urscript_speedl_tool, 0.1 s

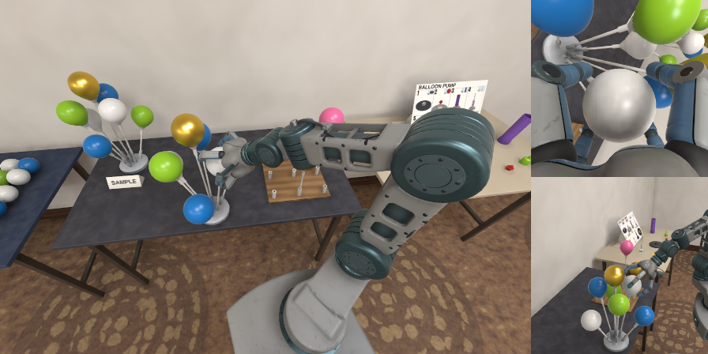R -141 483 487, -63 63 46, 6 -55 83, 104, tips 0 -62 157, 62 0 157, 0 61 158, -61 0 157. Base. Camera 1565, 0 75 66, 100 0 0

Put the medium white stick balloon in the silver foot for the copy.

speedl(in_tool([0.002, 0.002, -0.089, 0.00, 0.00, 0.00]), a=5)
rq_move(67)
set_thumb([0.000, -0.042, 0.000])
set_index([0.041, 0.000, 0.000])
set_middle([0.000, 0.039, 0.000])
set_ring([-0.038, 0.000, 0.000])
set_base([0.000, 0.000, 0.00])
